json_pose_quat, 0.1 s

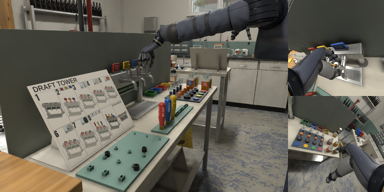R 420 -380 1226, 0 0 -100, 100 0 0, 96, tips 15 -12 123, 21 106 124, 4 106 125, -13 107 122, -28 104 102. L 701 191 1071, 1 0 -100, -54 -84 0, 30, tips 15 -24 125, 24 -69 125, 6 -68 126, -10 -40 66, -21 -39 60. Base. Camera -282 1060 1233, 73 -63 -26, -65 -76 0
{"right": {"position": [0.420, -0.380, 1.226], "rotation": [0.000, 0.707, 0.707, 0.000], "gripper": 0.096, "thumb": [0.015, -0.012, 0.123], "index": [0.021, 0.106, 0.124], "middle": [0.004, 0.106, 0.125], "ring": [-0.013, 0.107, 0.122], "little": [-0.028, 0.104, 0.102]}, "left": {"position": [0.701, 0.191, 1.071], "rotation": [0.000, 0.960, -0.280, 0.006], "gripper": 0.030, "thumb": [0.015, -0.024, 0.125], "index": [0.024, -0.069, 0.125], "middle": [0.006, -0.068, 0.126], "ring": [-0.010, -0.040, 0.066], "little": [-0.021, -0.039, 0.060]}, "base": [0.000, 0.000, 0.000]}

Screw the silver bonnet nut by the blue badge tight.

{"left": {"position": [0.700, 0.192, 1.071], "rotation": [-0.003, 0.995, -0.103, 0.002], "gripper": 0.025, "thumb": [0.015, -0.023, 0.124], "index": [0.024, -0.064, 0.125], "middle": [0.006, -0.064, 0.125], "ring": [-0.010, -0.040, 0.065], "little": [-0.021, -0.039, 0.059]}}
